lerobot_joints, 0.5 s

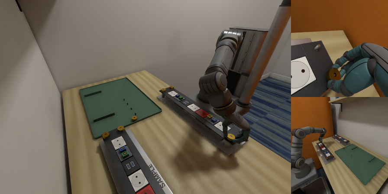R joints -43 24 -15 86 45 74 -99, 380 320 63, 0 -1 -100, -41 91 -1, 16, tips 11 22 104, 19 52 105, 2 49 104. Torso joints 411. Base. Camera 795 451 453, -40 -73 -55, -87 50 -3
{"j1.pos": -43.3, "j2.pos": 23.7, "j3.pos": -15.3, "j4.pos": 85.6, "j5.pos": 44.7, "j6.pos": 73.7, "j7.pos": -99.0, "grip.pos": 20, "thumb_x.pos": 10.9, "thumb_y.pos": 22.3, "thumb_z.pos": 103.6, "index_x.pos": 19.1, "index_y.pos": 52.1, "index_z.pos": 105.2, "middle_x.pos": 2.5, "middle_y.pos": 49.2, "middle_z.pos": 104.2, "t1.pos": 411.2, "forward.pos": 0.0, "left.pos": 0.0, "turn_left.pos": 0.0}

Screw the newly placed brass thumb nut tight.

{"j1.pos": -60.3, "j2.pos": 4.3, "j3.pos": -20.9, "j4.pos": 110.8, "j5.pos": 18.3, "j6.pos": 30.9, "j7.pos": -26.0, "grip.pos": 2, "thumb_x.pos": 17.0, "thumb_y.pos": 48.1, "thumb_z.pos": 93.7, "index_x.pos": 16.3, "index_y.pos": 32.3, "index_z.pos": 96.2, "middle_x.pos": 3.4, "middle_y.pos": 42.4, "middle_z.pos": 101.2, "t1.pos": 411.1, "forward.pos": -0.1, "left.pos": -0.2, "turn_left.pos": 0.0}
